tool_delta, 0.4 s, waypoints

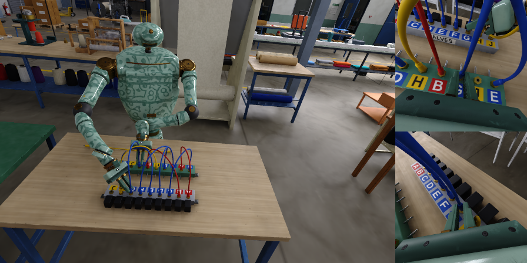R -254 805 667, 62 69 -37, -50 -1 -86, 11. L -247 809 853, 1 67 -74, -100 1 0, 11. Base. Camera 870, 5 56 83, 100 -9 0

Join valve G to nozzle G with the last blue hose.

R482503511501497501489 L486500513500495500489 B500500500
